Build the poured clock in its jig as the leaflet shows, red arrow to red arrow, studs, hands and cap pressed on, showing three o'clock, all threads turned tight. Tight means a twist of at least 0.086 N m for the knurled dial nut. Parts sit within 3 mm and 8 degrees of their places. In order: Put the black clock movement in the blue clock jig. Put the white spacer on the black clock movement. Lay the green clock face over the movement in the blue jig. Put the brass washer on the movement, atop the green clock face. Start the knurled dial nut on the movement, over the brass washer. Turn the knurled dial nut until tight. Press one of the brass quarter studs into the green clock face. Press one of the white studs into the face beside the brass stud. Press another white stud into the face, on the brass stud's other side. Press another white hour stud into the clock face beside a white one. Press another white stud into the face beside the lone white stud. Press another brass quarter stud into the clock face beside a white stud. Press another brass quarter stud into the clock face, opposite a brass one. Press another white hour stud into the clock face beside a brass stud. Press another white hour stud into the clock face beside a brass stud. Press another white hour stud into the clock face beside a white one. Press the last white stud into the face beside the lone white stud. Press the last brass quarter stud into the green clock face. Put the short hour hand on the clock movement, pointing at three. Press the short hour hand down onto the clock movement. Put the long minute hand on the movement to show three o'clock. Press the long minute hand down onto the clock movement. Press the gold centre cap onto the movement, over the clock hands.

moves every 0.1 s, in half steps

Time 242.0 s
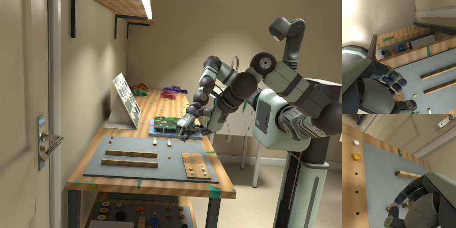C514 R525605546500600500430499428002t515528590i515547592m505538553r491536547e559527625 L527561467441524577485403519025t512479605i518442606m504442606r490442602e611542433

R474500600
R472498599
R472498602e531524579
R472500602
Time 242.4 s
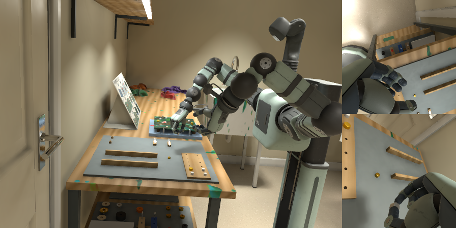C514 R519605568500600500431499428002t515528590i515547592m505538553r491536547e565530644 L527561467440524577485403519025t512479605i518442606m504442606r490442602e611542433

R472500602
R472498599
R472498599
R472498599
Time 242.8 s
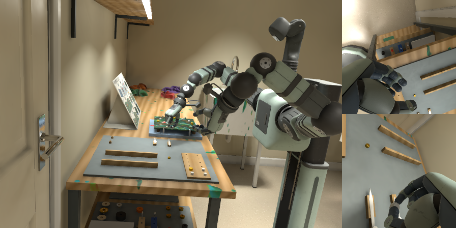C514 R512605590500600500431499428002t515528590i515547592m505538553r491536547e574535657 L527561467440524577485403519025t512479605i518442606m504442606r490442602e611542433

R474500600
R474500600e524522530
R474500600e520518523
R472500599e515512516
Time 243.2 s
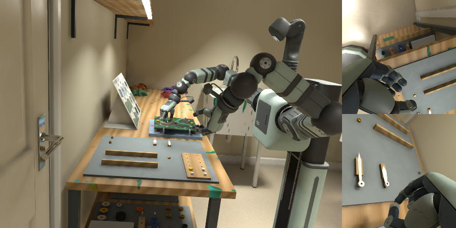C514 R506605612500600500431500428002t515528590i515547592m505538553r491536547e580539665 L527561467440524577485403519025t512479605i518442606m504442606r490442602e611542433

R472498599e509510511
R475504593e500512506
R479510583
R483520566
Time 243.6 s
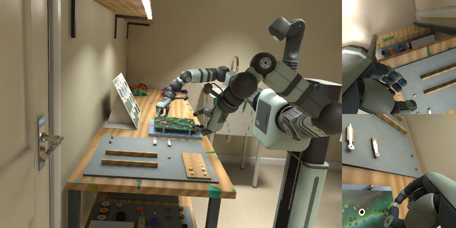C514 R500606632500600499431499428002t515528590i515547592m505538553r491536547e581541667 L527561467440524577485403519025t512479605i518442606m504442606r490442602e611542433

R488528543
R494524524
hold
hold
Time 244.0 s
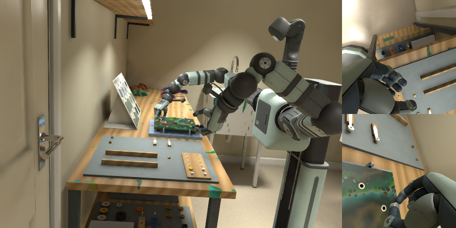C514 R498611639500600500431500428002t515528590i515547592m505538553r491536547e580543667 L527561467440524577485403519025t512479605i518442606m504442606r490442602e611542433

hold
hold
hold
R501500499t500506498i502493496
